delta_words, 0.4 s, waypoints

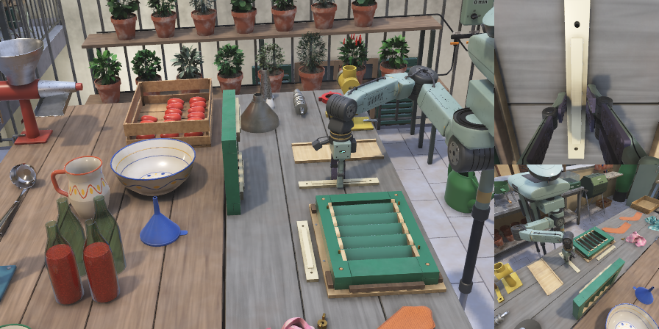R 242 966 1569, 0 100 0, -2 0 100, 29. Base. Camera 1848, -2 50 87, 100 5 0

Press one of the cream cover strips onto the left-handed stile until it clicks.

R left 3 up 71 near 13 tipaway 0 close 8 B500500500
